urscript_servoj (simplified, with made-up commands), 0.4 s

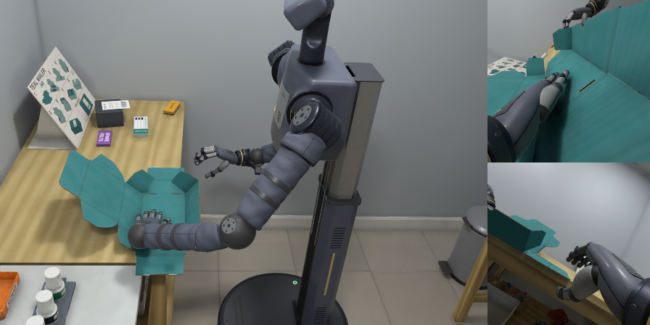R joints -40 2 13 99 -30 44 37, 333 -248 824, 83 21 -52, 52 8 85, 59, tips 15 10 124, 21 84 125, 4 84 125, -13 84 122, -27 86 109. L joints 39 28 -63 60 110 -57 -94, 499 86 762, -1 -27 -96, 7 96 -27, 30, tips 56 -104 74, 27 -144 97, 4 -153 102, -17 -144 98, -40 -123 85. Torso joints 772. Base. Camera 396 1326 1880, -11 -83 -54, -99 9 7
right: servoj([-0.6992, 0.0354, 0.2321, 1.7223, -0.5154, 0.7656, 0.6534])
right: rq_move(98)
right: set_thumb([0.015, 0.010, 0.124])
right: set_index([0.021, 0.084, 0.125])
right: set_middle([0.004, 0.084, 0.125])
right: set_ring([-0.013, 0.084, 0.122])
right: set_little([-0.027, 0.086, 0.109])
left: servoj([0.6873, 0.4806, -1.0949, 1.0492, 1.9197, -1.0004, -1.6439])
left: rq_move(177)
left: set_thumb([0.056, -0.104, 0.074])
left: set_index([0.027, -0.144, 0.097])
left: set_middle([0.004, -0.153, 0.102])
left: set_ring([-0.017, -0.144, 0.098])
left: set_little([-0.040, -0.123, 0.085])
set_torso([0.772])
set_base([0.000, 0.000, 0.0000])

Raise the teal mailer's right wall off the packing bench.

right: servoj([-0.3767, 0.1042, 0.1837, 1.0605, -0.2815, 1.2967, 0.3594])
right: rq_move(104)
right: set_thumb([0.014, 0.011, 0.124])
right: set_index([0.022, 0.083, 0.125])
right: set_middle([0.004, 0.083, 0.125])
right: set_ring([-0.013, 0.083, 0.122])
left: servoj([0.7022, 0.4739, -1.1335, 1.0404, 1.8678, -0.9850, -1.5986])
left: rq_move(216)
left: set_index([0.027, -0.142, 0.098])
left: set_middle([0.006, -0.130, 0.121])
left: set_ring([-0.018, -0.145, 0.098])
set_base([0.000, 0.000, 0.0003])
